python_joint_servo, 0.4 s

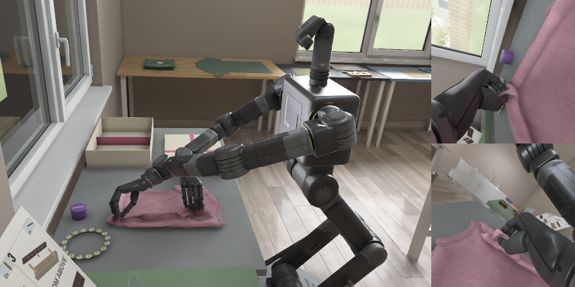R joints 48 26 -69 79 124 -50 -85, 410 46 44, -8 55 -83, -12 82 56, 0, tips 16 44 122, 20 60 126, 3 57 125, -12 51 121, -28 53 110. L joints 74 -2 -106 44 22 -62 62, 681 64 40, 28 52 -81, -96 18 -21, 0, tips 16 -43 122, 21 -59 125, 4 -58 125, -13 -53 122, -27 -54 109. Torso joints 295. Base. Camera 555 1173 812, -16 -90 -41, -99 15 5
right.servo_j([0.830, 0.462, -1.196, 1.374, 2.164, -0.878, -1.490])
right.gripper.move(0.000)
right.move_thumb(0.016, 0.044, 0.122)
right.move_index(0.020, 0.060, 0.126)
right.move_middle(0.003, 0.057, 0.125)
right.move_ring(-0.012, 0.051, 0.121)
right.move_little(-0.028, 0.053, 0.110)
left.servo_j([1.290, -0.037, -1.846, 0.769, 0.377, -1.078, 1.078])
left.gripper.move(0.000)
left.move_thumb(0.016, -0.043, 0.122)
left.move_index(0.021, -0.059, 0.125)
left.move_middle(0.004, -0.058, 0.125)
left.move_ring(-0.013, -0.053, 0.122)
left.move_little(-0.027, -0.054, 0.109)
torso.move(0.295)
base.move(0.000, 0.000, 0.000)

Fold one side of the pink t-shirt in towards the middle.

right.servo_j([0.809, 0.447, -1.171, 1.328, 2.193, -0.929, -1.558])
right.move_thumb(0.019, 0.064, 0.112)
right.move_index(0.020, 0.042, 0.119)
right.move_middle(0.004, 0.049, 0.121)
right.move_little(-0.028, 0.054, 0.110)
left.servo_j([1.265, -0.060, -1.809, 0.729, 0.340, -1.092, 1.059])
left.move_thumb(0.019, -0.066, 0.111)
left.move_index(0.020, -0.043, 0.119)
left.move_middle(0.004, -0.050, 0.122)
